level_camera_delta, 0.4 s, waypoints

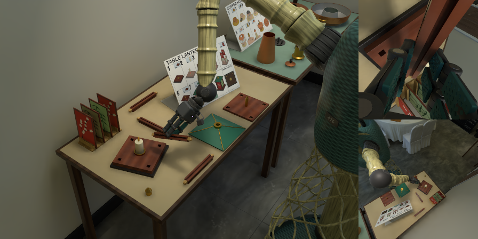R -46 1074 1246, -65 71 -25, -59 -69 -43, 22. Base. Camera 1222, -1 63 78, 100 1 0

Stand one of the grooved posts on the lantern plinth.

R470481515455568493478 B500500500
